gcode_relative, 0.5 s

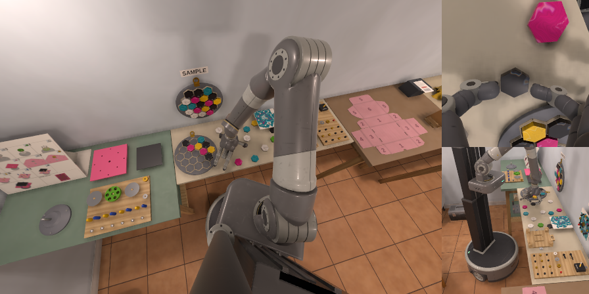R 380 255 18, -5 0 -100, -99 13 5, 43, tips 0 -34 158, 30 121 160, 0 32 160, -30 124 157. Base. Head 19 64. Camera -2 176 877, 41 14 -90, 32 -95 0

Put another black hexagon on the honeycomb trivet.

G91 G1 X-0.4 Y0.8 Z-5.9 A0.0 B0.0 C0.0 S21.1
M100 (thumb) 0.0 1.0 -0.8
M100 (middle) 0.0 -2.7 -0.9
